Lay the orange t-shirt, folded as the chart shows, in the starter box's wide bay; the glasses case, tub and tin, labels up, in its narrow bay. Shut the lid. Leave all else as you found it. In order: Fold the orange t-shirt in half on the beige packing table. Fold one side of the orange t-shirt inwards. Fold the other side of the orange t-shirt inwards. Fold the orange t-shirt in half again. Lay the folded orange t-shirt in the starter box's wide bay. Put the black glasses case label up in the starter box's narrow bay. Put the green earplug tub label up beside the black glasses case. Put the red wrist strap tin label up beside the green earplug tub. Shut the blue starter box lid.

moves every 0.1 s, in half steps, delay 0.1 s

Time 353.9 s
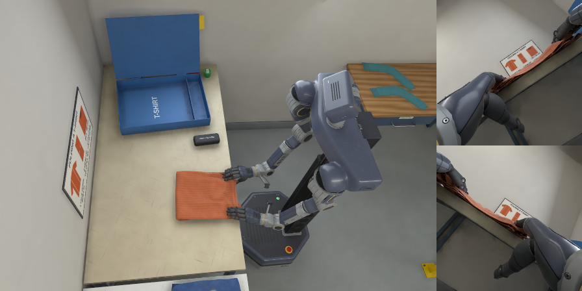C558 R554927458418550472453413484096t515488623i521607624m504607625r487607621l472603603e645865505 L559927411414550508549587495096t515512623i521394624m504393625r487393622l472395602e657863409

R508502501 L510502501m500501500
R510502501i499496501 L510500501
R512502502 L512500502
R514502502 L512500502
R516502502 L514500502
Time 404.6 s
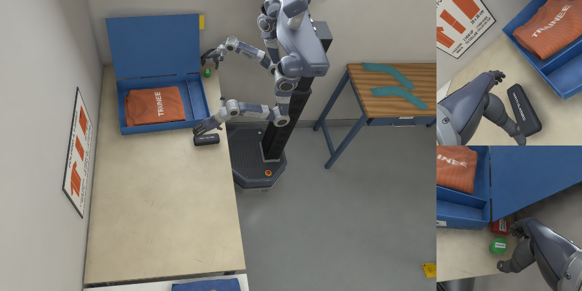C558 R521895645500600500405500531072t515504624i521591625m504590625r487591622l472592608e619865622 L519895519500600500598500520096t515532612i521375612m504377614r488379613l471386595e618869533

Lm500495495r500492493
Lt500501498r500495496l499496495
Lt502501499l499497496
Lt502498502i500503503m500501501
Lt503492508i500510509m500506506r500504503l500499500
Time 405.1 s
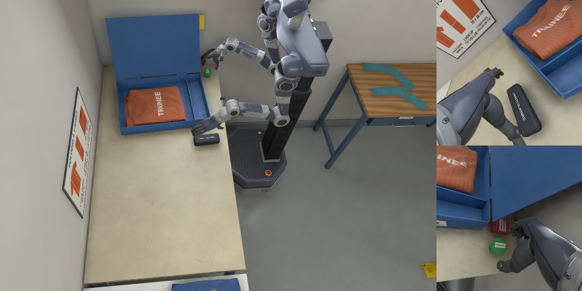C558 R521895645500600500405500531072t515504624i521591625m504590625r487591622l472592608e619865621 L519895519500600500598500520096t515536606i521370607m504370608r488369605l469376584e618869533

Lt502485512i500516513m500515512r500509508l501505506
Lt499481513i500520513m500517513r500519514l502513514
Lt501484509m500512509r499515511l502516514
Li500509504m500511506l500510508
Lt499496501r500508504l500507505
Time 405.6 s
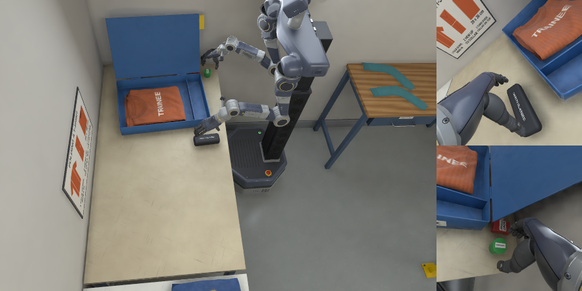C558 R521895645500600500405500531072t515504624i521591625m504590625r487591622l472592608e619865622 L519895519500600500598500520096t516515622i521392623m504388623r487387618l472392599e618869533

Lt498498501
hold
hold
L504498501500506500500
L506498501500512500500i500501500m500501500r500501500
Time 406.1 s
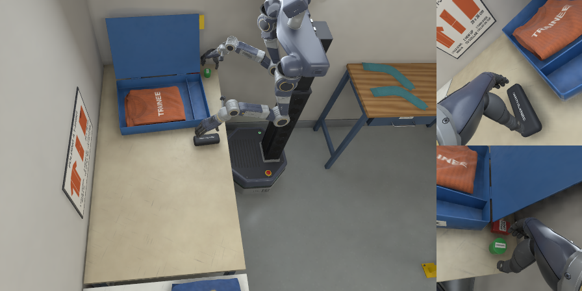C558 R521895645500600500405500531072t515504624i521591625m504590625r487591622l472592608e619865622 L519895519500600500598500519096t515512623i521394624m504394625r487393621l472396602e618869533

L508500499500520500500
L512500500500528500500t500499500m500501500r500501500l500501500
L514500500500532500500
L514500500500534502500i500501501m500501501r500501500l500501500
L512502500500536500500m500501500l501502501
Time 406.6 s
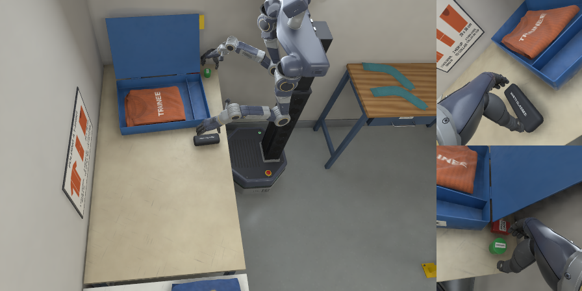C558 R521895645500600500405500531072t515504624i521591625m504590625r487591622l472592608e619865621 L522895519500600500600500496096t515510623i521395624m504395625r487395621l472397603e618869534

L514502500500536500500t500499501i500502501m500502500r500501500l501502502
L512502500500536500500r500501500
L512502500500536500500t500498501r500501500
L512502500500536500500i500501500m500501500r500501500l500499500
L514504500500536500500t500498501r500502500
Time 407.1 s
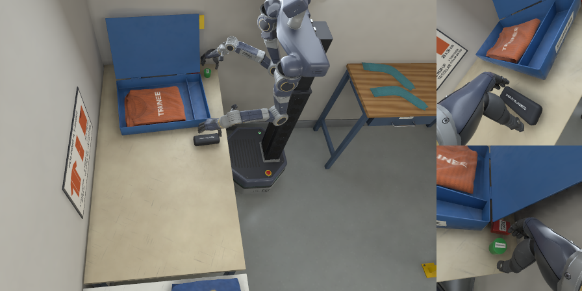C558 R521895645500600500405500531072t515504624i521591625m504590625r487591622l472592608e619865622 L525896519500600500593500462096t515509624i521397625m504397625r488396621l472399604e615870535

L512504502500536500500t500499500i500501500m500501500r500501500
L512504502500536500500i500501500r500501500l499500500
L510504499500534500500t500495501i500503501m500502500r500501500
L510504501500534500500t500498500i500502500m500503500r500502500l500501500
L510506501500536500500t500496501i500503500m500501500
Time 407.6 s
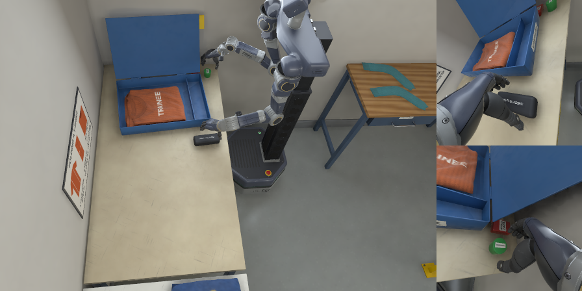C558 R521895645500600500405500531072t515504624i521591625m504590625r487591622l472592608e619865621 L528897519500600500575500434092t515506625i521400626m504399625r488398621l472401605e608870535

L510506501500536498500t501500500i500501500m500502500r500502500
L510508501500536498500t500498501l499498499
L510510501500536500500t500493502i500504501m500503500r500502500l499498499
L510512501500536500500t500501500i501500500m500501500r500502500
L510512501500534500500t500496500i500503500m500502500r500502500l499499500
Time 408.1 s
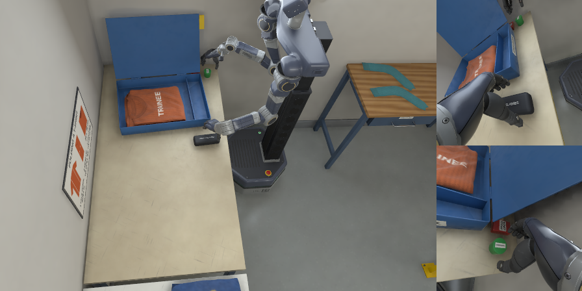C558 R521895645500600500405500531072t515504624i521591625m504590625r487591622l472592608e619865621 L530900519500600500548500412083t515501626i521404626m504402625r488401621l473404607e600870534

L508510501500532500500t500505498i500500499
L508510501500530500500t500502498m500502500r500502500
L506508501500524500500t500503499r500501500
L504506501500516500500t500493501i500504501m500503500
L502502500500508500500t500499500i501500500m500501500
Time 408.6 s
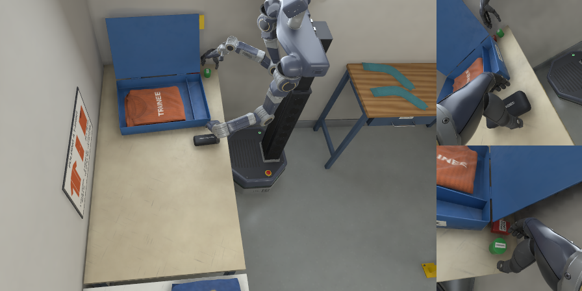C558 R521895645500600500405500531072t515504624i521591625m504590625r487591622l472592608e619865621 L531903519500600500523500403084t515503624i521404625m504404625r488403621l472403606e595870532

Li500499500
Lm500499500
hold
L502500502
L502504502
L502508500t500499500r500501500l500501500
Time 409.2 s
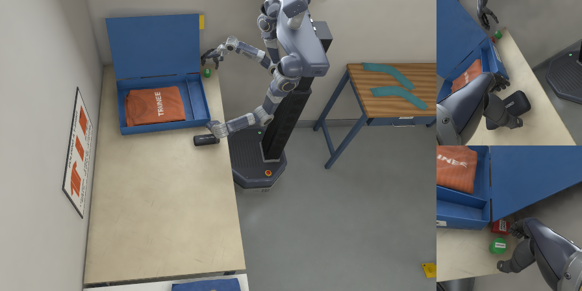C558 R521895645500600500405500531072t515504624i521591625m504590625r487591622l472592608e619865621 L531903519500600500521500402083t515502624i521404626m504405625r488403621l472403606e594869532

L502512500i500501500
L502516500i500499500r500502500
L502518500t500495500i500502500m500502500
L502520500t500499500l500501501
L502520500t500496500
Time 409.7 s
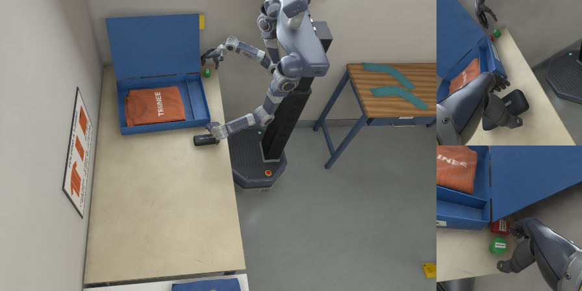C558 R521895645500600500405500531072t515504624i521591625m504590625r487591622l472592608e619865621 L531907519500600501521500402081t515500624i521404626m504405625r488405621l472404606e595870532

L502518500t500501500i500501500r500501500
L502512500
L502508500
L502504500
hold
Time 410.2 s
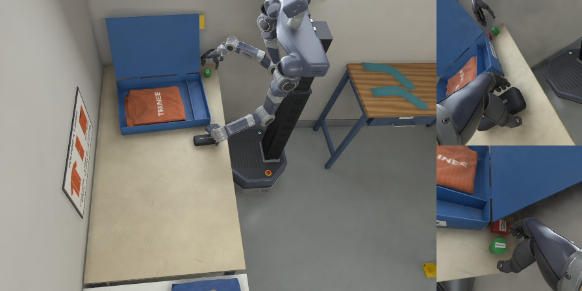C558 R521895645500600500405500531072t515504624i521591625m504590625r487591622l472592608e619865621 L532911519500600501521500402078t515499624i521406626m504406625r488406621l472405607e596870532

hold
Lt500498500m500501500r500503500l501502501
Lt500491500i500504500m500503500
Lt500498500i500501500m500501500
Lt500491500i500505500m500504500
Lt500501500i500503500r500503500l500502501
Lt500496500i500502500m500501500
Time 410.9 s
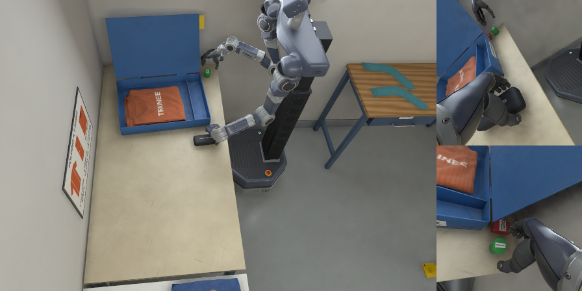C558 R521895645500600500405500531072t515504624i521591625m504590625r487591622l472592608e619865621 L532912519500600500521500402070t515494625i521409626m504409625r488409621l473407608e596870532

Lt500489499i500505500m500503500r500504500l500504501
Lt500499500i500501500m500501500
Lt500493500i500506500m500505500
Lt500506500i500501500m500502500
Lt500501500i501500500m499500500r500503500l500503500
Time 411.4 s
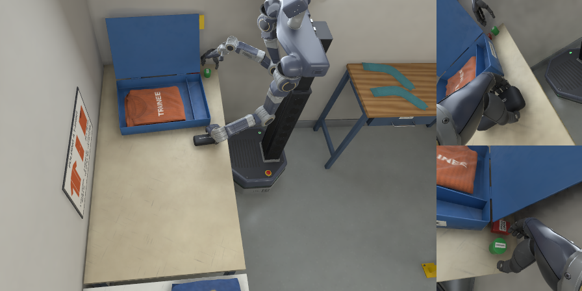C558 R521895645500600500405500531072t515504624i521591625m504590625r487591622l472592608e619865621 L532912519500600500521500402059t515487625i521414626m504413625r488413621l473412609e596870532

Lt500496500i500501500m499500500r500505500l500505500
Lt500490499i500504500m500502500r500503500l500502500
Lt501488499i500506500m501503500
Lt501480496i500510499m501505499r500503500l500501500
Lt501478496i500512499m500505499r500504500
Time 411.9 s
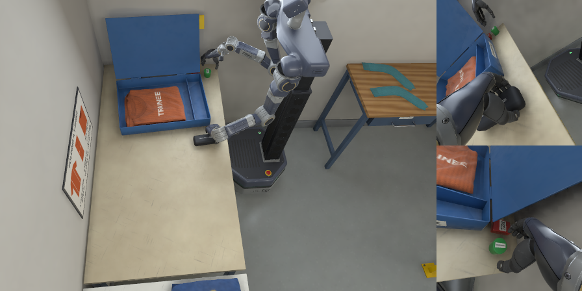C558 R521895645500600500405500531072t515504624i521591625m504590625r487591622l472592608e619865621 L532912519500600500521500402055t515485624i521415626m504415625r488416621l473415609e596870532

Lt501473494i499515499m500507499r500505500
Lt501473493i499516498r500505500l500502500
Lt502469492i499519498m500510499r500505500
hold
Lt501470492r500505500l500502500
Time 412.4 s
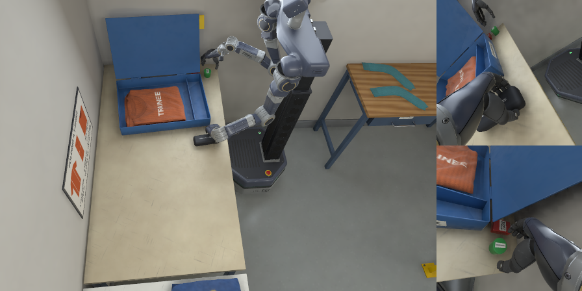C558 R521895645500600500405500531072t515504624i521591625m504590625r487591622l472592608e619865621 L532912519500600501521500402052t516483624i520416625m504416625r487417621l473417609e596870532

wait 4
Lt500469492i500519498r501505499l501502500
hold
hold
L502496500
L502490500
L502484500t499469492
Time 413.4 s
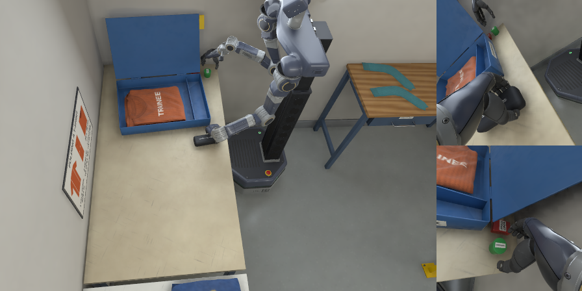C558 R521895645500600500405500531072t515504624i521591625m504590625r487591622l472592608e619865621 L532911519500600500521500402052t516484624i520417625m504417625r488417621l473418609e596870532

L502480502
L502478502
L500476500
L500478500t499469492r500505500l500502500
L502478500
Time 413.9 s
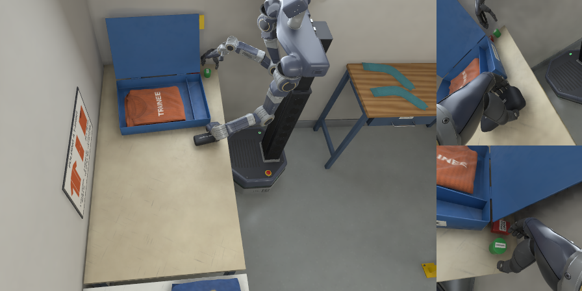C558 R521895645500600500405500531072t515504624i521591625m504590625r487591622l472592608e619865621 L532906519500600500521500402052t515484624i520416625m504417625r488417621l473420609e595870532

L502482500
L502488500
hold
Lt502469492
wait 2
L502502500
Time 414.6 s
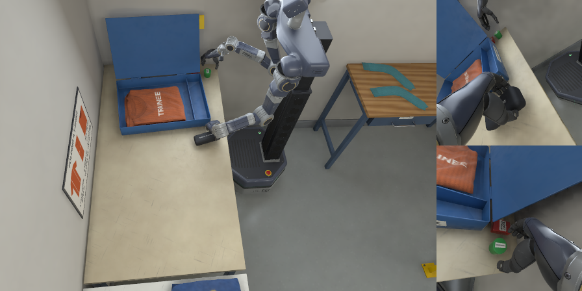C558 R521895645500600500405500531072t515504624i521591625m504590625r487591622l472592608e619865621 L532903519500600500521500402052t513484624i520416625m504416625r488417622l473421609e594869532

L502506500
L502512500t503469492
L502516502
L502520502
L502522500
